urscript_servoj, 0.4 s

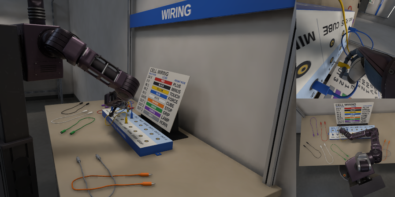R joints 52 32 -100 97 -28 -51 29, 536 -36 85, 83 -29 -47, 33 94 0, 3, tips 14 27 90, 17 47 91, 6 38 52, -8 36 46, -18 36 42. Torso joints 780. Base. Camera -324 -991 481, 71 66 -25, 68 -73 3
servoj([0.9128, 0.5522, -1.7456, 1.6998, -0.4811, -0.8912, 0.5102])
rq_move(247)
set_thumb([0.014, 0.027, 0.090])
set_index([0.017, 0.047, 0.091])
set_middle([0.006, 0.038, 0.052])
set_ring([-0.008, 0.036, 0.046])
set_little([-0.018, 0.036, 0.042])
set_torso([0.780])
set_base([0.000, 0.000, 0.0000])

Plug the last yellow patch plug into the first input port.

servoj([0.8925, 0.5366, -1.7414, 1.6634, -0.5068, -0.8763, 0.5266])
rq_move(255)
set_thumb([0.017, 0.036, 0.086])
set_index([0.017, 0.039, 0.086])
set_ring([-0.009, 0.035, 0.047])
set_little([-0.018, 0.036, 0.043])
set_base([0.000, 0.000, 0.0003])
